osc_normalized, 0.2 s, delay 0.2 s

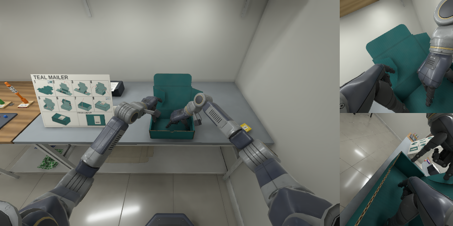R 579 -37 812, 8 1 -100, 4 100 1, 75, tips 15 -16 122, 15 105 124, 6 43 74, -10 40 66, -22 39 59. L 608 69 919, 32 -25 -91, -90 23 -38, 72, tips 15 12 123, 16 -106 123, 6 -44 74, -10 -40 66, -22 -39 59. Base. Camera 109 0 1396, 71 0 -71, 1 -100 0

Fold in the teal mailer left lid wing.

[0.001, 0.002, 0.001, 0.000, 0.000, 0.000, -0.26, 0.000, 0.000, 0.000, 0.000, 0.000, 0.000, 0.000, 0.000, 0.000, 0.000, 0.000, 0.000, 0.000, 0.000, 0.000, -0.116, 0.055, 0.031, 0.006, -0.006, -0.112, -0.53, 0.000, 0.000, 0.000, -0.006, 0.003, -0.005, 0.000, 0.000, 0.000, 0.000, 0.000, 0.000, 0.000, 0.000, 0.000, 0.000, 0.000, 0.000]
